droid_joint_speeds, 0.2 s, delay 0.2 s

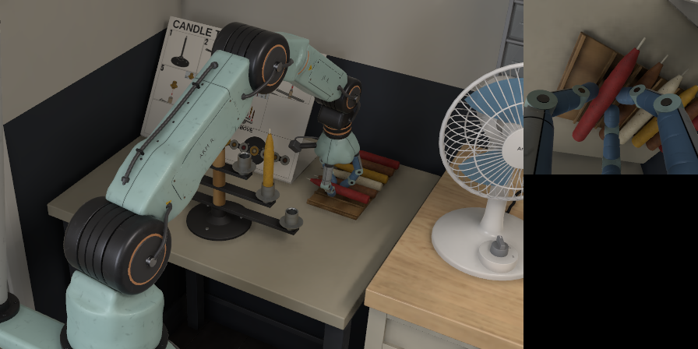R joints 7 46 72 3 44 -8, 625 -75 35, 15 0 -99, 99 -1 15, 19, tips 0 -23 146, 12 9 145, -13 9 145. Torso joints 222. Base. Camera -771 -627 1039, 74 39 -55, 48 -88 2

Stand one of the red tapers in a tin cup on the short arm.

[-0.06, -0.49, 0.65, 0.32, -0.58, 0.26, 0.98, 0.000, 0.010, -0.002, -0.012, -0.006, -0.008, 0.006, -0.003, -0.003, 0.000, 0.000, 0.000, 0.00]
